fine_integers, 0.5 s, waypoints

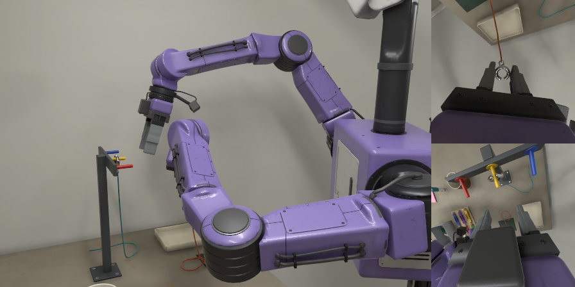R 593 -130 323, 25 19 -95, 40 -91 -8, 58. L 496 -155 236, 13 -72 -68, 98 -1 20, 34. Base. Camera 330 872 566, 9 -97 -22, -100 -9 1
59285,-13035,32345,-29097,-5960,-4285,5757,49621,-15521,23633,17699,16033,-5508,3351,0,0,0

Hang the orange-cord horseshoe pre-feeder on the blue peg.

50643,-17911,31100,-28250,-2615,-1559,2057,50709,-15123,25674,15088,17309,-6575,2368,-1,0,-2
